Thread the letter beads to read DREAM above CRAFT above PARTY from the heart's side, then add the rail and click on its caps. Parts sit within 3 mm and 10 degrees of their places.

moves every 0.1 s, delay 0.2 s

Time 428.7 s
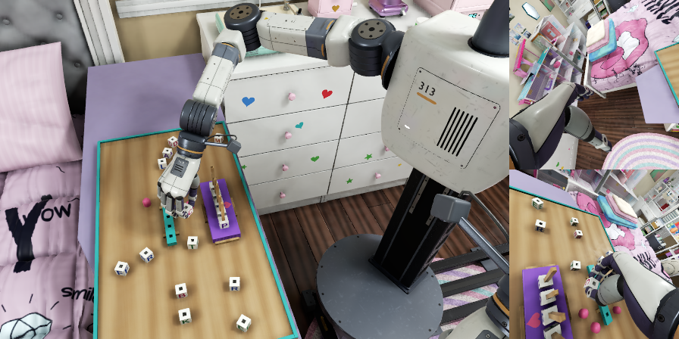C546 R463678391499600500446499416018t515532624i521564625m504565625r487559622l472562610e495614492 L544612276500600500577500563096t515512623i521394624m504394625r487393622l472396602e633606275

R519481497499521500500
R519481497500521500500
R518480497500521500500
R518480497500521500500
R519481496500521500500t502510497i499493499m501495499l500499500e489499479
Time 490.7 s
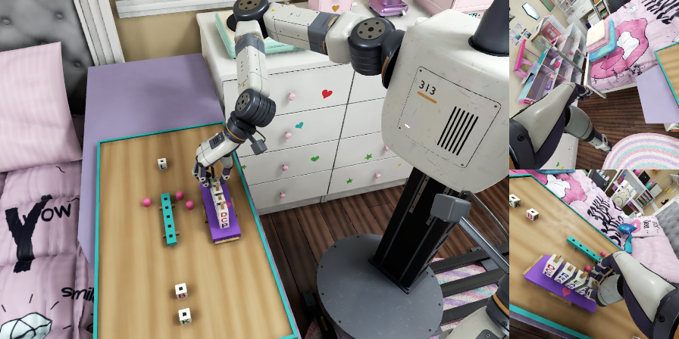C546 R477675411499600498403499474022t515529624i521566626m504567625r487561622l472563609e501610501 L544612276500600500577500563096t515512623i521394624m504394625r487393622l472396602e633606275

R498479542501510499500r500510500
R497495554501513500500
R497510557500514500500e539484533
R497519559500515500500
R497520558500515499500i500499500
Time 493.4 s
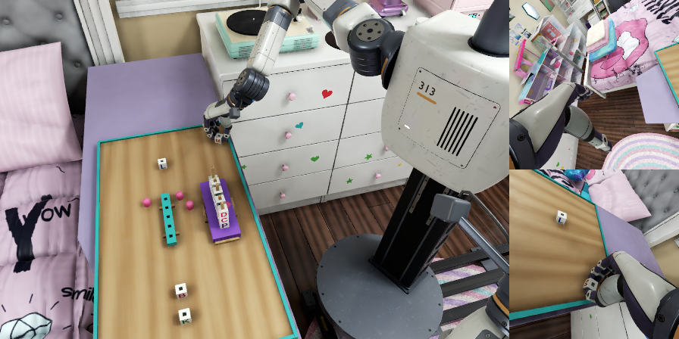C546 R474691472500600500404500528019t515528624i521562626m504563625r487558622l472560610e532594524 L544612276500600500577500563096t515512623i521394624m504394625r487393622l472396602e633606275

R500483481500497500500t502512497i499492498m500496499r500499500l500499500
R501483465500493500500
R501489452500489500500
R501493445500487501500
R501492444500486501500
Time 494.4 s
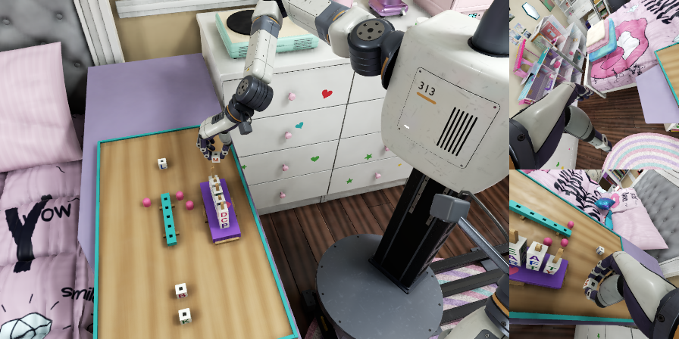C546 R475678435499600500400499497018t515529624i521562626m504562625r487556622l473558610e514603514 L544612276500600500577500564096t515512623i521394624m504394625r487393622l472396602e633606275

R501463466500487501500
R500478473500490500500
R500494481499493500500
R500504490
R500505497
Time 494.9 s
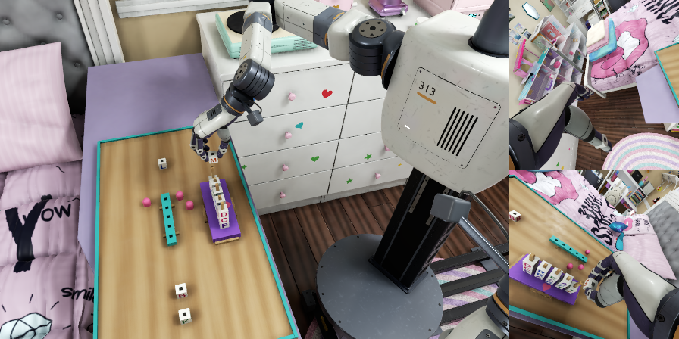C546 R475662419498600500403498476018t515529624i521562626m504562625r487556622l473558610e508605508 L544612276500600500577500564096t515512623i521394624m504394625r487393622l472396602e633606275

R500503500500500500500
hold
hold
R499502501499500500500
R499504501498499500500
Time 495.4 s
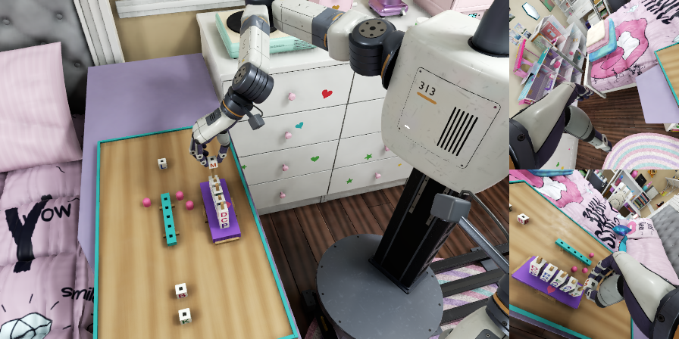C546 R475663417498600499403498474018t515529624i521562626m504562625r487556622l473558610e507606507 L544612276500600500577500563096t515512623i521394624m504394625r487393622l472396602e633606275

R499505501
R500506500499500500500
R500508500
R500512500
R500517500
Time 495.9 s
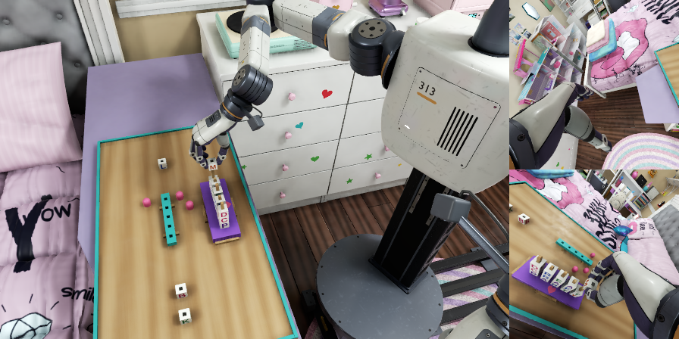C546 R475666417498600497404497473017t515529624i521562626m504562625r487556622l473558610e508606508 L544612276500600500577500563096t515512623i521394624m504394625r487393622l472396602e633606275

R500520500
R500519500
R500515500
R500508500
R500503500
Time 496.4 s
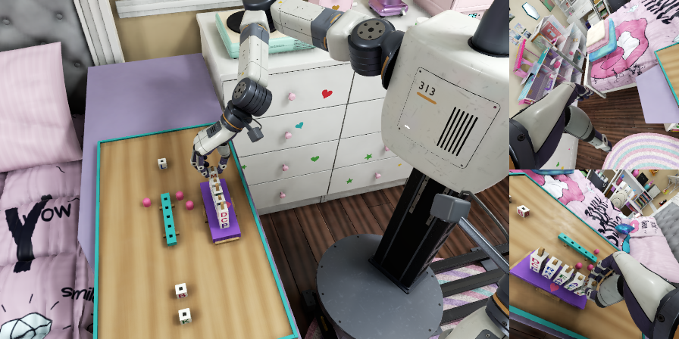C546 R475675417498600497404498473017t515529624i521562626m504562625r487556622l473558610e507607507 L544612276500600500577500563096t515512623i521394624m504394625r487393622l472396602e633606275

hold
hold
R500501500t501509498i500493498m500498499
Rt500503499i500498499m500499499
Rt500499500i500501500m500501500r500501500l500501500
R500497500t500497500i500503500m500503500r500504500l500504500
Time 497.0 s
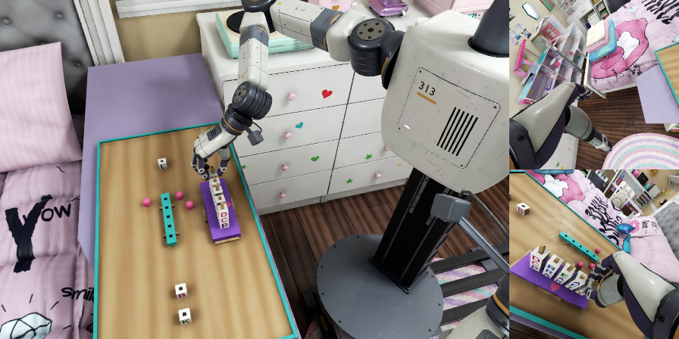C546 R474676417498600497404497474018t515529624i521562626m503563625r487556622l473558610e506608506 L544612276500600500577500563096t515512623i521394624m504394625r487393622l472396602e633606275

R500486500t500495500i500505500m500505500r500506500l500506500
R498472499t500487500i500515499m500512500r500518500l500515500
R490464492t500492500i500512499
R481467483501500499500i500507500l501510500
R470487473i500501500l500507499e476506474
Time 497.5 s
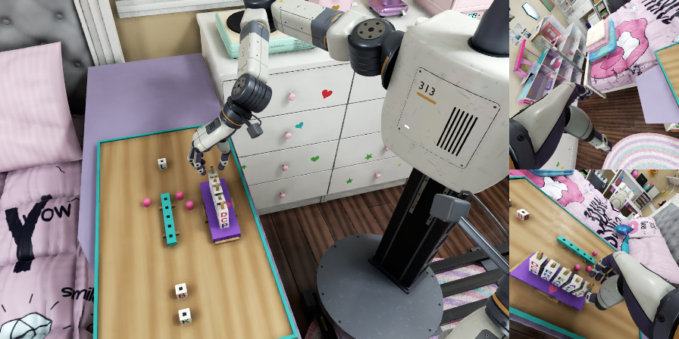C546 R473667416498600497404497474041t515518624i521575625m503573625r487572622l472571610e507606507 L544612276500600500577500563096t515512623i521394624m504394625r487393622l472396602e633606275

R463510468501500499500e472509465
R461526467e473511462
R462531468501500500500e476514462
R466534471501500500500e480515464
R471534475e484514467
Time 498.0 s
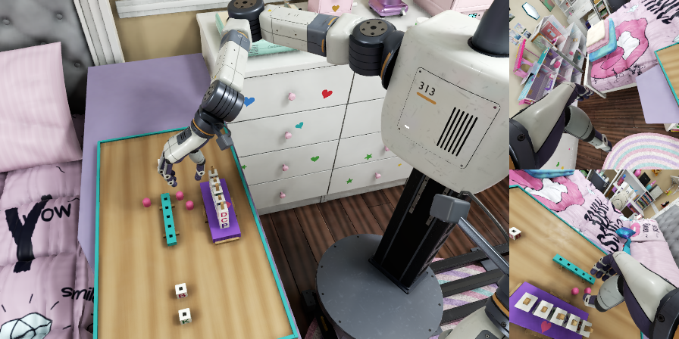C546 R456670402500600499404500474043t515518624i521576625m503576625r487575622l472578609e494611491 L544612276500600500577500564096t515512623i521394624m504394625r487393622l472396602e633606275

R480531483e490513476
R489526491500500500500
R496517497
R499509500
R500504500
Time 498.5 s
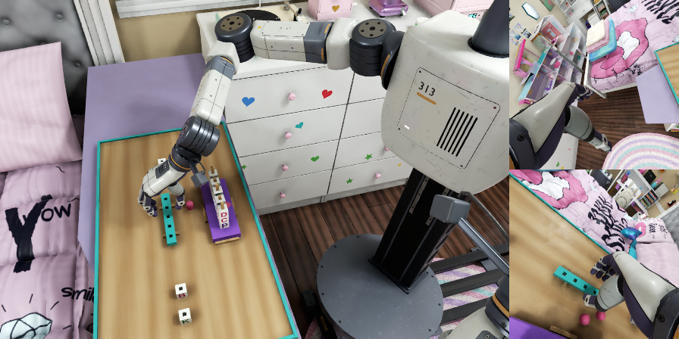C546 R447684394501600500404501474043t515518624i521576625m503576625r487575622l472578609e490616480 L544612276500600500577500563096t515512623i521394624m504394625r487393622l472396602e633606275

hold
hold
hold
R501509501t500512500i500488500m501488500r500488500l500487500
R501517501500501500500
R501519500t500512500i500488500m500488500r501489500l500488500
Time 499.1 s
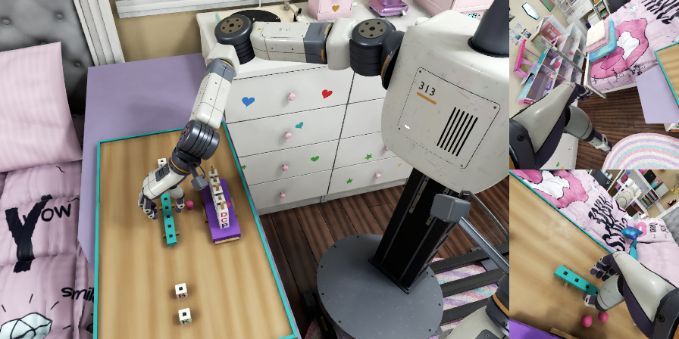C546 R447685394500600500404500474042t515518624i521575625m503575625r487575622l472578609e490617480 L544612276500600500577500563096t515512623i521394624m504394625r487393622l472396602e633606275

R500513499t500502499i500498499m500499499
R500507500t501506498i500497499m500499499r500495500l500496500
Rt501511497i500495499m500498499r500498499
Rt501512497i500494498m500497499r500497499
R500498501i500494498r500497499
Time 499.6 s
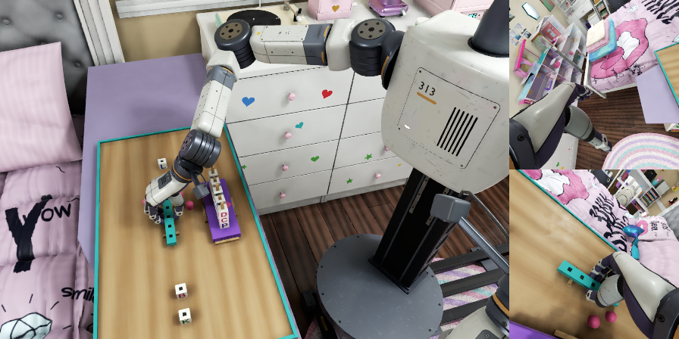C546 R447692394500600500403500474019t515530624i521564625m504564625r487562622l472563609e490620479 L544612276500600500577500563096t515512623i521394624m504394625r487393622l472396602e633606275

R502486501i500493498m500497499r500497499l500499500
R506471502
R517459504500499501500
R529454507t500511497i499493498
R539457511500498500500e508481520
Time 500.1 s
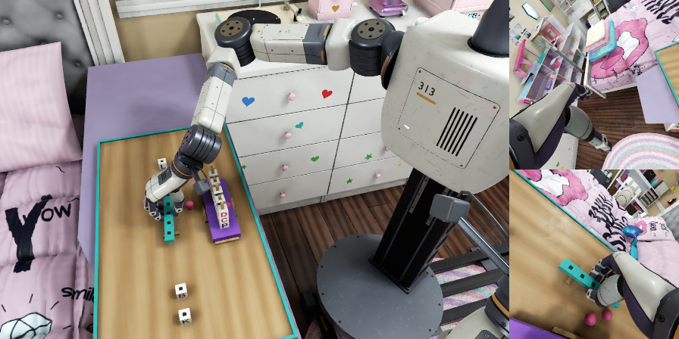C546 R449684395500600500403500474018t516530624i521563625m504563625r487561622l472561609e491616482 L544612276500600500577500563096t515512623i521394624m504394625r487393622l472396602e633606275

R546463513500498500500
R549470514501497500500
R548475513501497500500
R537486510
R525498507500499499500
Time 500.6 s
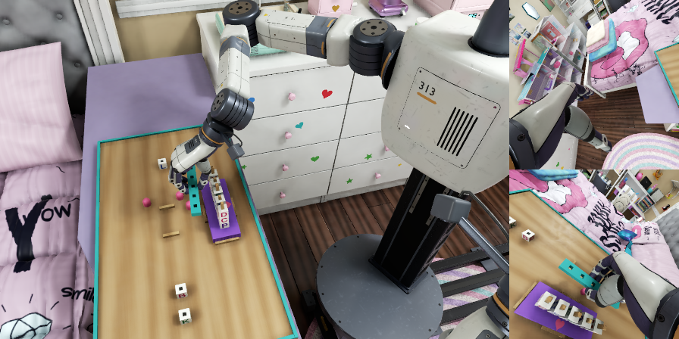C546 R470666400499600500404499471018t516530624i521563625m504563625r487561622l472561609e495610492 L544612276500600500577500563096t515512623i521394624m504394625r487393622l472396602e633606275

R513505503500499499500
R505506501t499511497
hold
hold
hold
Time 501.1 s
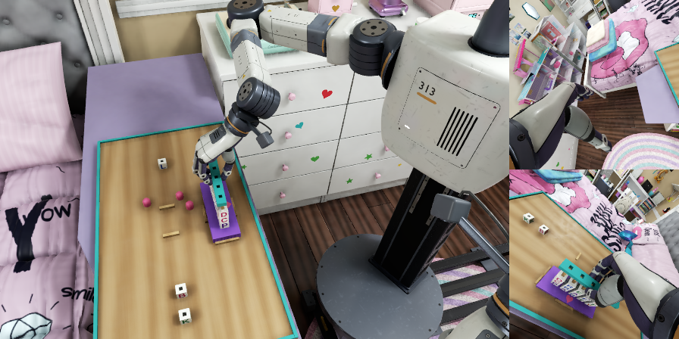C546 R479665403499600500405499469018t515530624i521563625m504563625r487561622l472561609e497610494 L544612276500600500577500564096t515512623i521394624m504394625r487393622l472396602e633606275

R500501500
R500503499499498499500
R500505499498497498500
R500505500498497498500
R500505500499498499500
R500505500
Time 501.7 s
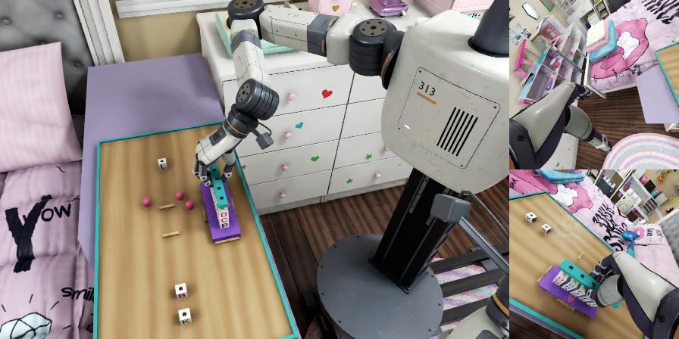C546 R479666403501600498406500467018t515530624i521563625m504563625r487561622l472561609e497610495 L544612276500600500577500563096t515512623i521394624m504394625r487393622l472396602e633606275

R500506500
R500506500
R500506500
R500505500t498511497r501499500
R500505500
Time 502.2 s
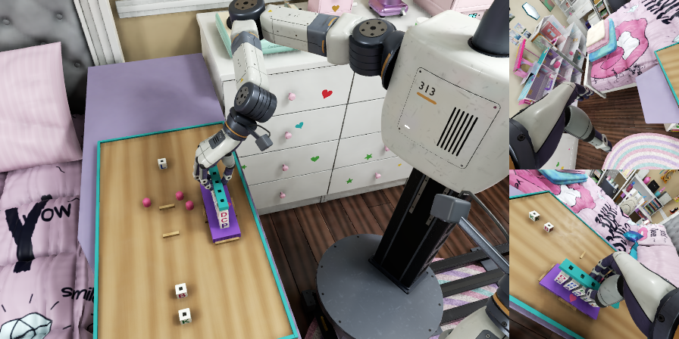C546 R479669403501600498406500465018t515530624i521563625m504563625r487561622l472561609e498610496 L544612276500600500577500563096t515512623i521394624m504394625r487393622l472396602e633606275

R501506500
R501506500
R500505500
hold
hold
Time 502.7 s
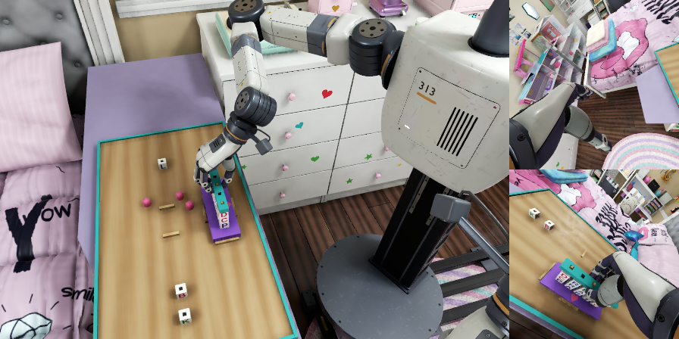C546 R479672403501600498406500465018t515531624i521563625m504563625r488562622l472561609e497611495 L544612276500600500577500563096t515512623i521394624m504394625r487393622l472396602e633606275

hold
R500501500t499506499i500496499m500498500
Rt500501500i500499500m500499500r500499500
Rt500498500i500502500m500502500r500502500l500502500
R500497500t500497500i500504500m500504500r500504500l500504500
R499485500t500493500i500508500m500509500r500512500l499512500
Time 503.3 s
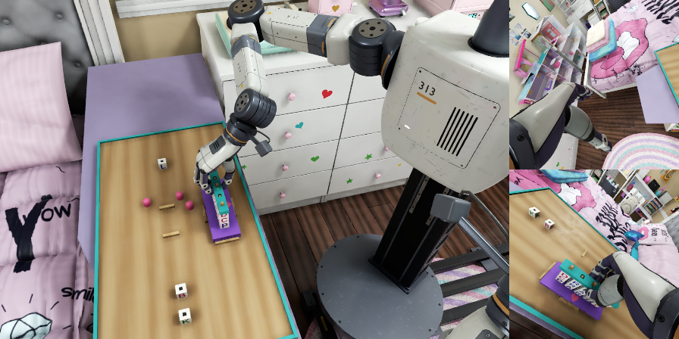C546 R479672403501600498406500465019t515529624i521564625m504563625r488561622l472561609e497611495 L544612276500600500577500563096t515512623i521394624m504394625r487393622l472396602e633606275

R495473502500501501500t500490500i500510500m500510500r500513500l499515500
R480476508501502501500m500508500l500512500
R465489514501503500500l501506500
R455510519501504500500
R454526519501505500500
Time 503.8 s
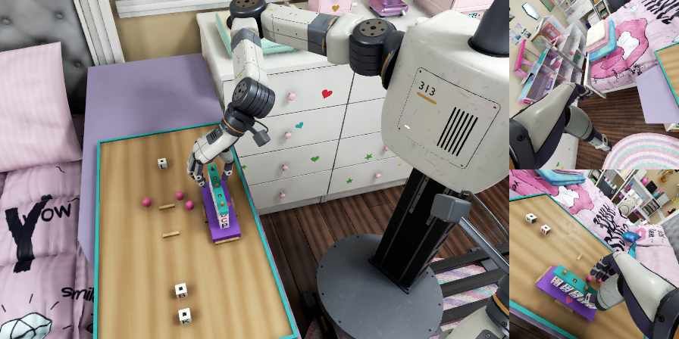C546 R474664404500600499406500467040t515519624i521575625m504574625r488576622l471577609e499609498 L544612276500600500577500563096t515512623i521394624m504394625r487393622l472396602e633606275

R458538518501504500500
R463540515500504501500
R475535511500503501500
R487527506501502501500
R495517502e496500495
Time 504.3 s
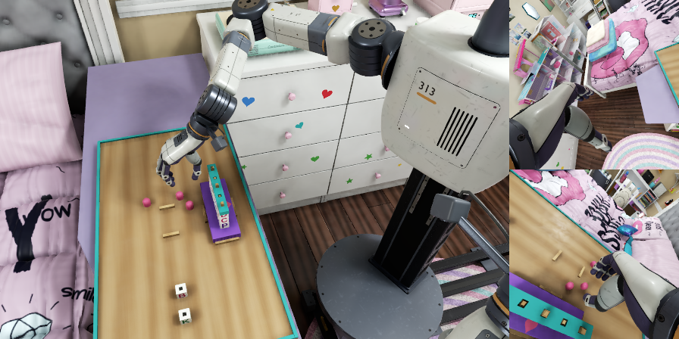C546 R453678413501600500404501474042t515518624i521576625m504575625r488576622l472578609e500611498 L544612276500600500577500564096t515512623i521394624m504394625r487393622l472396602e633606275

R499510500500501501500e498499498
hold
hold
hold
R500511500t500506500i500494500m500494500r499493500l500493500
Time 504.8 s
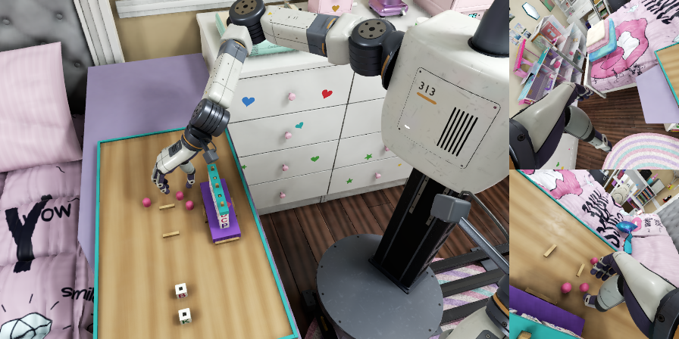C546 R451685414500600500403500475042t515518624i521576625m504575625r488576622l472578609e499612497 L544612276500600500577500563096t515512623i521394624m504394625r487393622l472396602e633606275

R501520500t500512500i500488500m500488500r499487500l500487500
R501522500t500512500i500488500m500488500r500487500l500488500
R500515500t500510500i500489500m500490500r500494499l501495500
R500508500t500503500i500495500r500495499l501495500
Rt500502500i500497500
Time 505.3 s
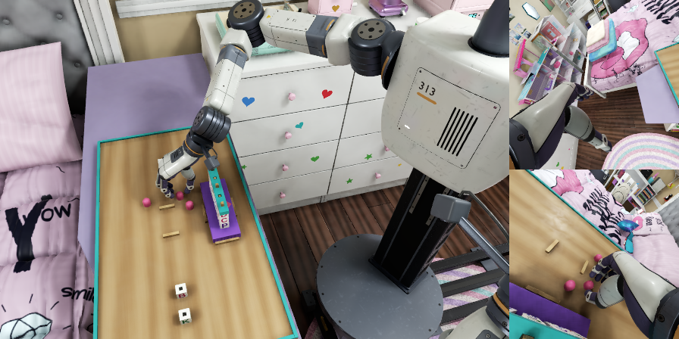C546 R451691414500600500403500475019t515529624i521564625m504564625r487564622l472566609e498614495 L544612276500600500577500563096t515512623i521394624m504394625r487393622l472396602e633606275

Rm500500499r500493500l500493500
Rt501507498i500496499m500499499
Rt502511497i500494498m500498499
R500498500t501509497i500495498
R501487499t501507498i500494498m501496499r500498500l500498500
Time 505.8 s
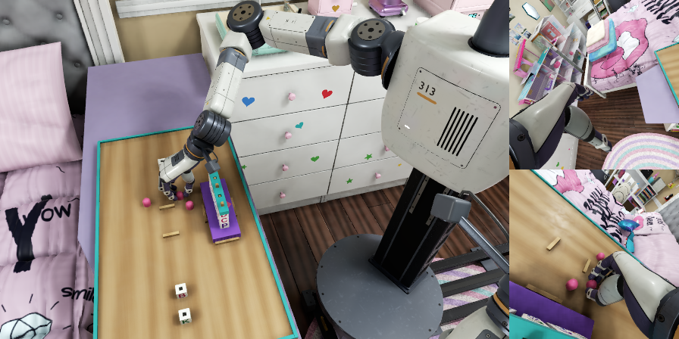C546 R452693414500600500403500475014t515532624i521561626m504561625r487556621l472558609e498614495 L544612276500600500577500563096t515512623i521394624m504394625r487393622l472396602e633606275

R504473496
R512461490
R520456483m500497499
R529458475
R535465471500500500500t500510497
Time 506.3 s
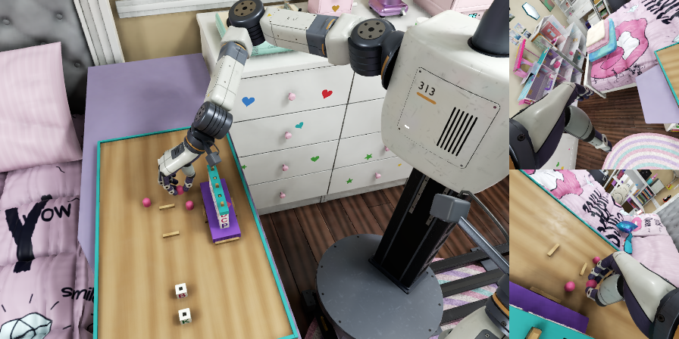C546 R455681411499600500403499475013t515532624i521560625m504560625r487554621l472556609e498611496 L544612276500600500577500563096t515512623i521394624m504394625r487393622l472396602e633606275

R540470468500500501500t501511497i499493498m500496499e485497478
R540473467e483499473
R540476467t501511497e481500467
R537483470500500500500
R528495477
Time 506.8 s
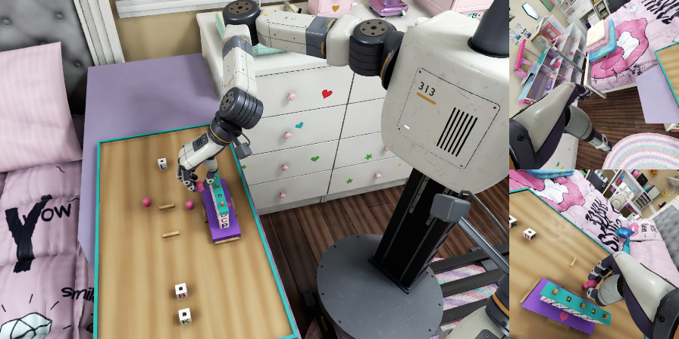C546 R473664397498600500403498476013t515533624i521560625m504560625r487554621l472556609e491611485 L544612276500600500577500563096t515512623i521394624m504394625r487393622l472396602e633606275

R517506485
R508511494
R502508499
hold
R500501500
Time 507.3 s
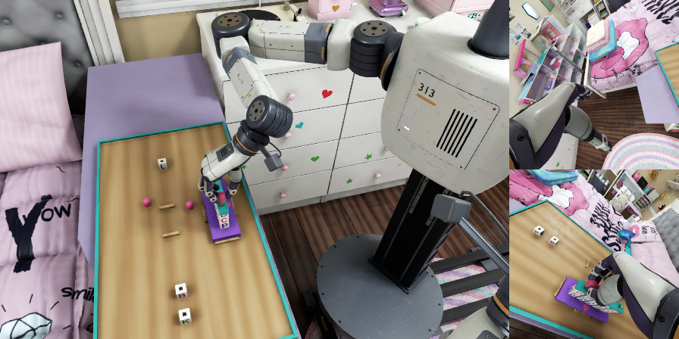C546 R483664388498600500403498475012t515533624i521560625m504560626r487554621l472556609e487613476 L544612276500600500577500563096t515512623i521394624m504394625r487393622l472396602e632607275

hold
hold
hold
R500501500499504501500
R500503500499509501500
R500503500498511501500
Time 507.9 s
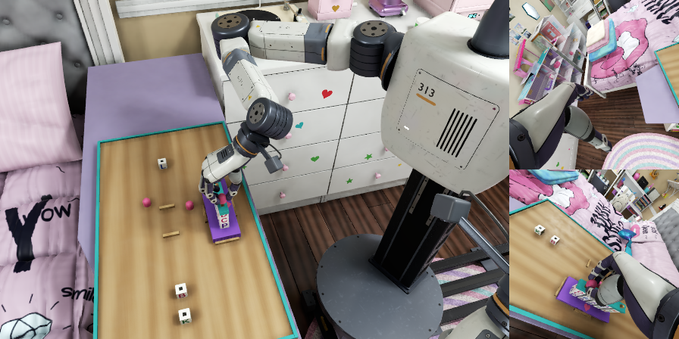C546 R483665388498600500403498476012t515533624i521560625m504560626r487554621l472556609e487614475 L544612276500600500577500563096t515512623i521394624m504394625r487393622l472396602e632607275

R499503500499511501500
R500504500499507500500
R500505500
R500505500
R500505500
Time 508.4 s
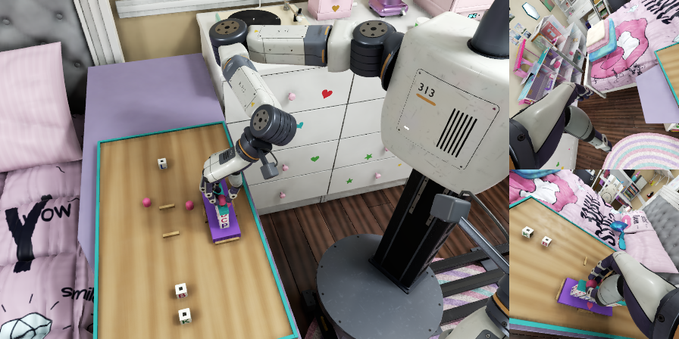C546 R483667388496600498400496491012t515533624i521560625m504560626r487554621l472556609e486616472 L544612276500600500577500564096t515512623i521394624m504394625r487393622l472396602e632607275

hold
hold
hold
R500501500t500508498i500494499
Rt500503499i500498499m500499499
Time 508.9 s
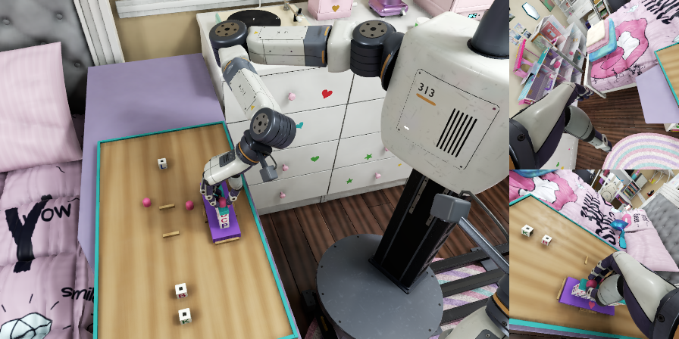C546 R483668388497600498400496491012t515533624i521560625m504560626r487554621l472556609e486616472 L544612276500600500577500563096t515512623i521394624m504394625r487393622l472396602e632607275

Rt500499500i500501500m500501500r500501500l500501500
R500499500t500497500i500504500m500504500r500504500l500504500
R500491500t500495500i500505500m500505500r500506500l500506500
R501482500t500492500i500508500m500509500r500509500l499512500
R505482502501500498500t500495500i500506500m500506500r500509500l499511500
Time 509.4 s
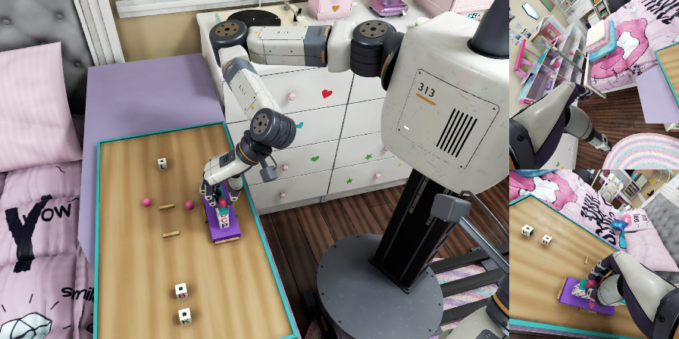C546 R483668388497600498400497491017t515530624i521563626m504563625r487556621l472559609e486616472 L544612276500600500577500563096t515512623i521394624m504394625r487393622l472396602e632607275

R509488505502500497500i500503500m500503500r500509500l500508500
R511496506502500497500
R511502506
R507505504
R503507502
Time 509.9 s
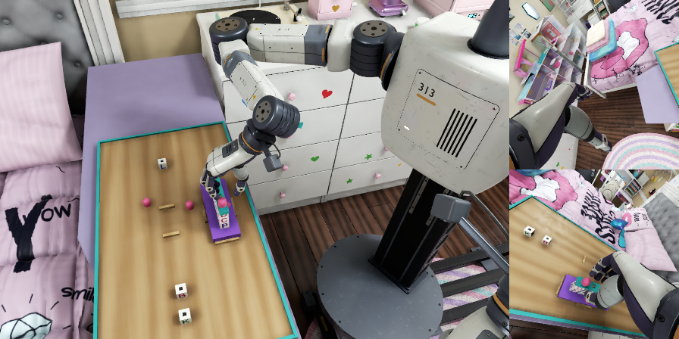C546 R486662390500600500400500491030t515524624i521569626m504569625r487569621l472571609e486614472 L544612276500600500577500563096t515512623i521394624m504394625r487393622l472396602e632607275

R501507500
R500507500
R501508500
R500508500
hold
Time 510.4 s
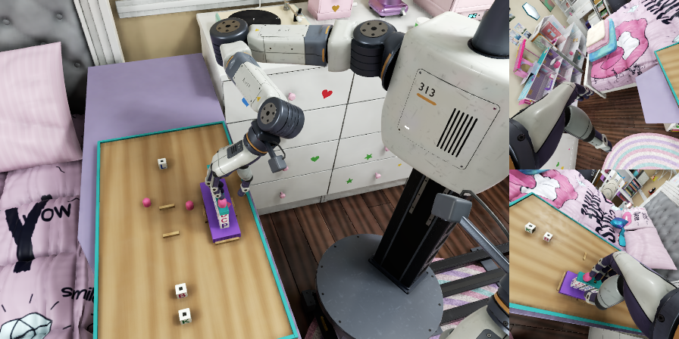C546 R488664391499600499400499491030t515524624i521569625m504569625r487569621l472571609e487615473 L544612276500600500577500563096t515512623i521394624m504394625r487393622l472396602e632607275

R501506500
R501501500e500496498
R501496500
R500495500
hold
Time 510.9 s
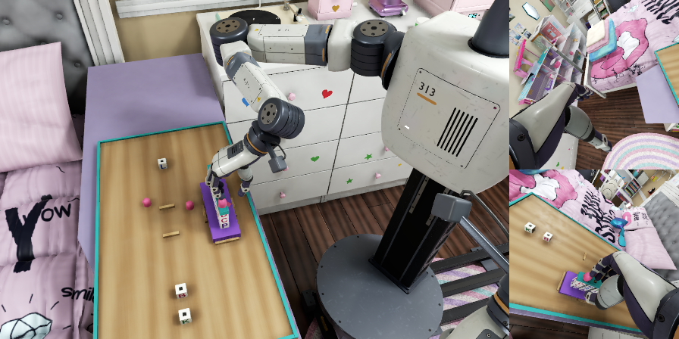C546 R488664391499600500400499491030t515524624i521569626m504569625r487569621l472571609e486614472 L544612276500600500577500564096t515512623i521394624m504394625r487393622l472396602e633606275

hold
hold
hold
R487497506500501500500t500494501i500506500m500506500r500507500l500507500
R474495513500503500500
R460498521500508500500t500495500
